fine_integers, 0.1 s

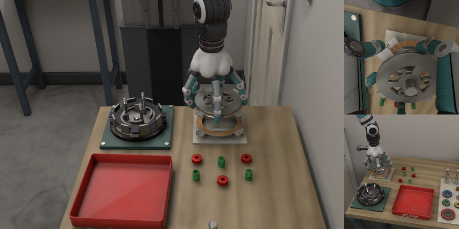R 459 187 938, -1 0 -100, 69 73 -1, 136, tips 0 -57 147, 51 -18 146, 51 69 148, -51 68 147, -49 -18 147. Base. Camera 1372 173 1562, -80 -8 -59, -7 100 -5
45929,18705,93777,-11564,-29164,74,13558,0,-5687,14661,5051,-1786,14638,5144,6878,14761,-5051,6787,14736,-4914,-1777,14657,0,0,0

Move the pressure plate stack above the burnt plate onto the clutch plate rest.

46001,19092,93677,-11839,-29111,-33,12066,0,-5254,14617,3339,-822,14237,3546,5339,15242,-3475,5254,15140,-3206,-823,14257,-2,-1,0
